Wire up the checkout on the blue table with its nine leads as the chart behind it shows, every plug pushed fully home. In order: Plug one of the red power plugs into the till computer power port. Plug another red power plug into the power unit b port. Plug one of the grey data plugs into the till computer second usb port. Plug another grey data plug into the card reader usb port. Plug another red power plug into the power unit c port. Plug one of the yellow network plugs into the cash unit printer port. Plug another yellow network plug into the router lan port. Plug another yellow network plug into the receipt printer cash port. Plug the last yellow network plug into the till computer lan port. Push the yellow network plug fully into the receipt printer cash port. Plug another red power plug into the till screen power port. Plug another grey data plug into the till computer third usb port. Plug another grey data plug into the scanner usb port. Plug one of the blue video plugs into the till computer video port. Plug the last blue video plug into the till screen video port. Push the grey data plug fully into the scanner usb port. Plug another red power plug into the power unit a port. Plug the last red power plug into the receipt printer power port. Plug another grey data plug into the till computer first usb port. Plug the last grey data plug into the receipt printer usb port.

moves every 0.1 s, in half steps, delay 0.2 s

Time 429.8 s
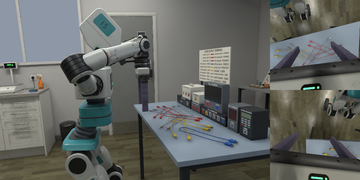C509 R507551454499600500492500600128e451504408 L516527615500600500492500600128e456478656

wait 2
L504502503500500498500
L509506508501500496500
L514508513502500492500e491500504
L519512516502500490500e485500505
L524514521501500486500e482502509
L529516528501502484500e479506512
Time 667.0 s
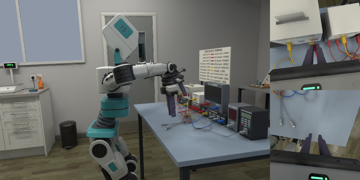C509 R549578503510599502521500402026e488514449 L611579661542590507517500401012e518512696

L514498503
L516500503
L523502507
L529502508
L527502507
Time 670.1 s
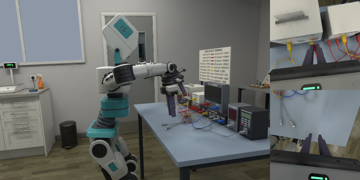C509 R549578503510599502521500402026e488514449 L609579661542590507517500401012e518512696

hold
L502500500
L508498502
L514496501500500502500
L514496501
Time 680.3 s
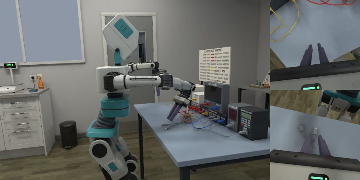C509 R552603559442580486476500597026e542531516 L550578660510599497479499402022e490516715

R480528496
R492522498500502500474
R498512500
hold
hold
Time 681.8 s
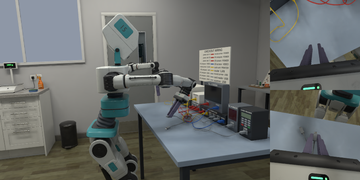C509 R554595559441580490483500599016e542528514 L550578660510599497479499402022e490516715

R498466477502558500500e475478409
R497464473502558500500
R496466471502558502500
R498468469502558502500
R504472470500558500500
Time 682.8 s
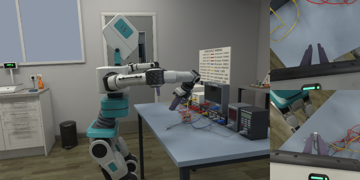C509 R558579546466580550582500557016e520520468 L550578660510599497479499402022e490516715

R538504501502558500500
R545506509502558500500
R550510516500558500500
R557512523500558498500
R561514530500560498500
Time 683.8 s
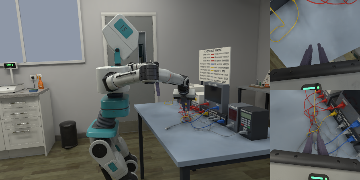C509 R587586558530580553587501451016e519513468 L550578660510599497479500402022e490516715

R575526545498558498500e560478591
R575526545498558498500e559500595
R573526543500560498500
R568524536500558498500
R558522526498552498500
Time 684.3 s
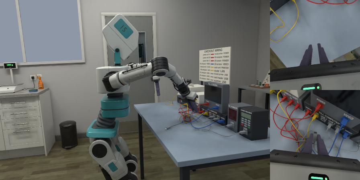C509 R607593571552580529548501412016e534508493 L550578660510599498479500402022e490516715

R548522516498542498500
R543524510498528498500
R546532507500514498500
R540530506500504498500
R522516504
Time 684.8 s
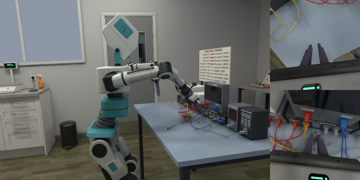C509 R620601576559580511517500401016e541516512 L550578660510599497479500402022e490516715

R506502501
hold
hold
R510500502498500508500
R518500503497502514500
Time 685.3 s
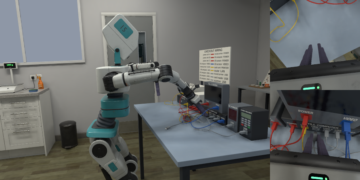C509 R623603576559580511517500401016e541519514 L550578660510599497479499402022e490516715

R515500505498502512500
R512500502499500504500
R514498501
R516500503
R522498504
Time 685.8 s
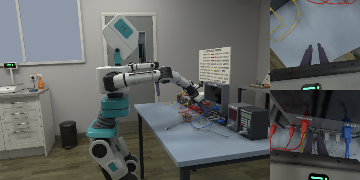C509 R627603577553584509516500401016e542521519 L550578660510599497479499402022e490516715

R526498505
R526498503
R522498502
R512498500
R502498498
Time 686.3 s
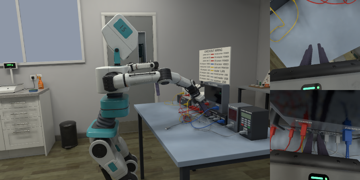C509 R628603577551586509516500401016e542524522 L549578660510599497479500402022e490516715

R500498500
R500498500
hold
hold
R508498500499500506500
R514498501498500510500
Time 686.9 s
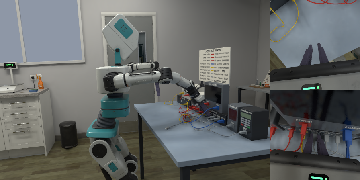C509 R628603577553584509516500401016e542523520 L550578660510599497479499402022e490516715

R514500501499500494500e500496508
R514502501503500476500e499478485
R522500502501500486500
R526498503499498504500
R522498502501500504500
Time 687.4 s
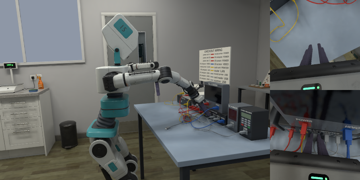C509 R629603577556582509516500401016e542521521 L549578660510599497479500402022e490516715

R520500502
R508500500501500494500
R496500499
R494500499
hold
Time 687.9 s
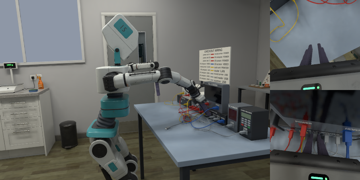C509 R629603577553584509516500401016e542522522 L550578660510599497479499402022e490516715

R496500499500500502500
hold
hold
R494500499500500502510
hold
hold
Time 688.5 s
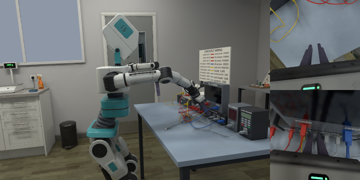C509 R629603577553584509517500401016e542522521 L550578660510599497479499402022e490516715

hold
hold
hold
hold
hold
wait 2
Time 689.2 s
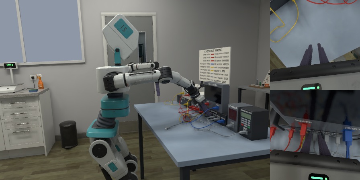C509 R628603577553584509517501401026e542521521 L550578660510599497479499402022e490516715

R496498499 L500500498500496500503
R480480496 L503502484498482498500
R461458492 L504504470499466494500
R440444482499500504500 L504506458502452492500
R424442473498500510500 L507508453502444492500
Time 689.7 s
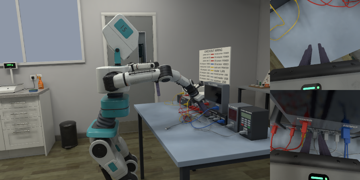C509 R624598576553584509517500401026e541516517 L550578657512599498493499400025e492515714

R416452461497500514500e473440440 L508508451500442492500e547470468
R412464450497498516500e468448435 L506506450502442490500e552464461
R412472440497498516500 L506506450504442491500e560466453
R416476430497500516500 L505508452504442493500e562468443
R421480423497500516500 L505506452504440493500
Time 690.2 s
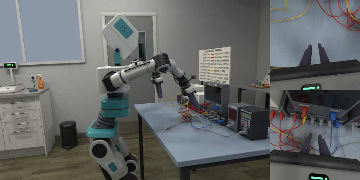C509 R604586566545589508518500402026e536503503 L552580645518598508540500409025e503508707

R424480420499498516500 L503506452505440493500
R426480418499498516500 L503506452505442493500
R429480417497500516500 L503506454507442493500
R431480415495500515500 L501506453507442495500e550482412
R431480415497500516500 L499506451507442497500e542484410
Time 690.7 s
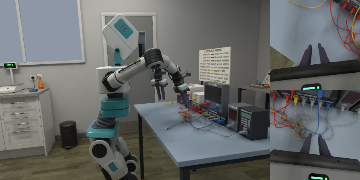C509 R581579543533594507519501402026e520498477 L554582630515596526586500449025e524500683

R431480413497500516500 L499508451509440498500
R431480413497498516500 L499508451509442498500
R431480415497498516500e427516445 L499506451509442498500
R429480417497500516500 L498506449508442500500
R430486421495500513500 L498506449510442502500
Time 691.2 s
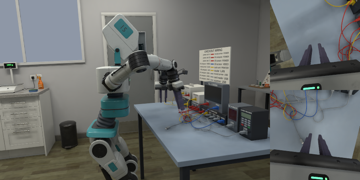C509 R565574521522597505520501402026e505501461 L554584618501593537600500497025e533498664

R437496428495498513500 L498506449509442504500
R457524451498498512500 L496506448507442504500e510520437
R476546475498500510500 L496508446507444504500
R490536490e503520496 L499508445507444504500
L499506445507442505500
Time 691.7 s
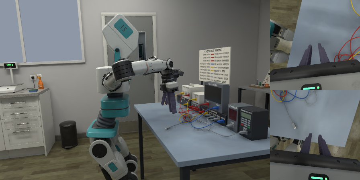C509 R550576504511599503521501402026e488511450 L553586602473588538583501556025e539505641

L497506444505442507500
L497506442505442507500
L497506440505442507500
L500508439503442507500e500528469
L500508439502442509500
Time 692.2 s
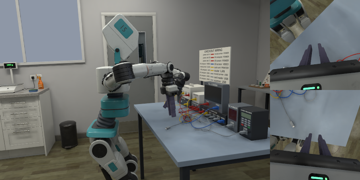C509 R549578503511599502520500402026e488512449 L553587588452584524545501589025e540514631

L500506439500442508500
L502506439500444510500
L504506438498442510500
L504508436498442508500
L506508438498442508500e509530538
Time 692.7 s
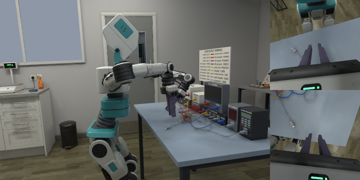C509 R549578503511599502520500402026e488512450 L553589571439579495492500600025e540522625

L506512438496442509500e510538551
L510516441494442509500e508532554
L510522449495444507500e504528562
L508528461493448505500e503520566
L507536477493460503500
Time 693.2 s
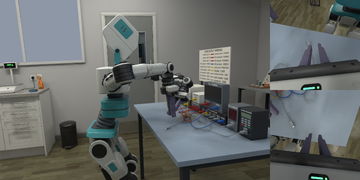C509 R549578503510599503520500402026e488513450 L555593552447573457436499577025e542532638

L504540489495474503500
L501526496498486502500
L500508500
hold
hold
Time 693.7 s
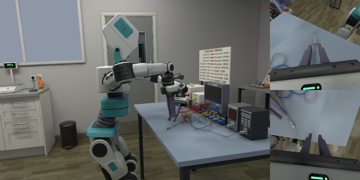C509 R549578503510599502520500402026e488511449 L556600549457570443421500561025e542536646

L486506479500508500500
L470514457500516500500
L466522455500518500500
L474526466500514500500
L483528480
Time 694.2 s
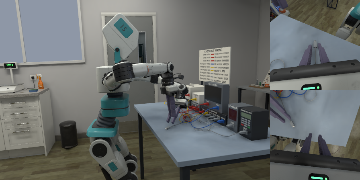C509 R549578503511599502520500402026e488511449 L551603542452570448427500568025e542538637

L494526491500502500475
L498518498
hold
hold
L500496500
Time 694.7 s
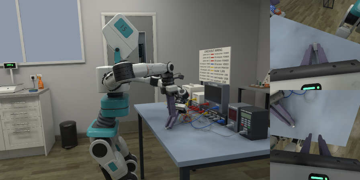C509 R549578503511599502520500402026e488511449 L549608539450570449429500571016e541542633

L500478500500502498500
L502458502500506498500e504470501
L499450516502520498500e501466484
L498448532502536498500e497468465
L503450556505548495500
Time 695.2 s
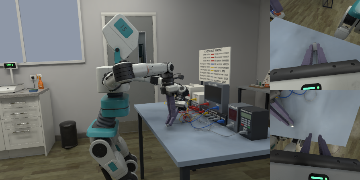C509 R549578503510599502520500402026e488512449 L549601541447571453434501575016e541537632

L507458577506554491500
L511468592504556489500
L515478601505558487500
L516484605505558485500
L516486605503556484500e504460529
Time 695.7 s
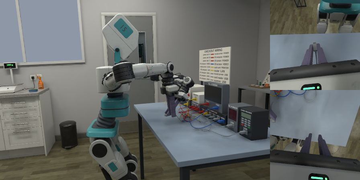C509 R549578503511599502520500402026e488512449 L551591559439577481473502596016e541531626

L518488605501556486500
L518490603501556486500
L519490600499556485500
L519490600496558487500
L520490596496558491500e496468562
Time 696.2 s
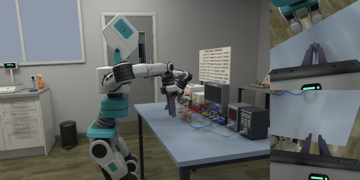C509 R549578503511599503520500402026e488512449 L556587590452586515531501595016e542520638

L520490594495556493500e494470562
L521490590495556493500e490470563
L520492587497556495500e483458558
L520492583498558498500e481464553
L523490580498558498500e481476555
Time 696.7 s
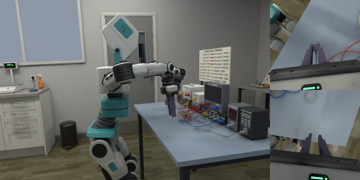C509 R549578503510599503520500402026e488512449 L561585616472590532576501565016e539510656

L524492576500556500500e481484553
L524492574504556501500e480486549
L523492570506558501500
L524492566508558502500
L527492562510556500500
